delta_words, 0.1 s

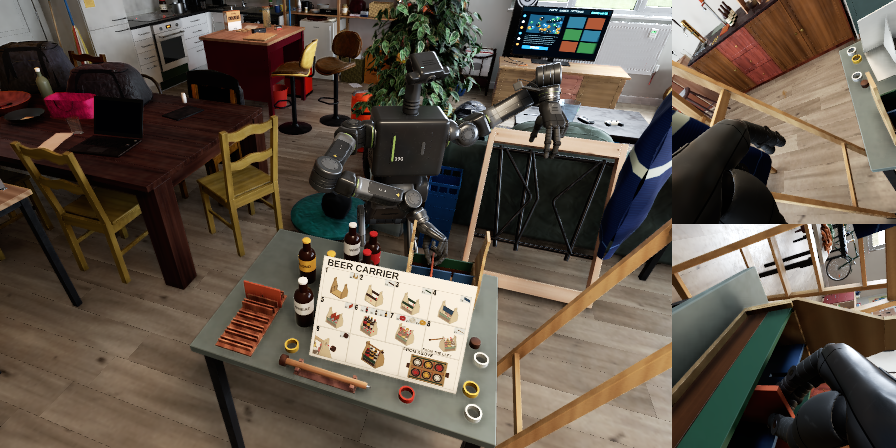R 344 893 1022, -11 83 -54, 97 -3 -23, 2, tips 15 38 124, 24 55 126, 6 55 125, -10 42 56, -22 42 51. L 669 534 1179, 0 100 0, -6 0 100, 96, tips 15 12 123, 24 -105 124, 6 -106 125, -10 -40 66, -21 -39 60. Base. Camera 993, 1 59 81, 100 -1 0

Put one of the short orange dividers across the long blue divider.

R right 1 down 16 tipaway 0 close 2t501510497i498494497m500494497r500500500l500500500 L tipaway 0t500500500i499500500m500500500r500500500l500499499 B500500500
